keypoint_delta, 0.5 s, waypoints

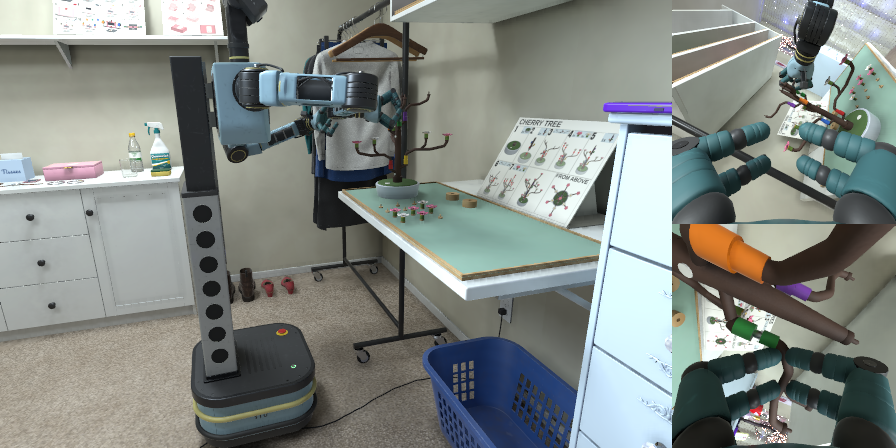R 224 44 1427, 100 5 -4, 7 -90 43, 2, tips 19 -10 107, 19 9 106, -19 9 107, -19 -11 107. L 1 70 1697, 66 -17 -73, -21 89 -40, 24, tips 18 20 109, 19 -20 109, -19 -20 109, -19 20 109. Base. Camera 1168, -1 29 96, 100 3 0

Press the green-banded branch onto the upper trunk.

R500510500500495502499502498t500511491i500484488m500484484r500518481 L500500500499504498501496502t500500500i500500500m500501500r500500500 B500500500
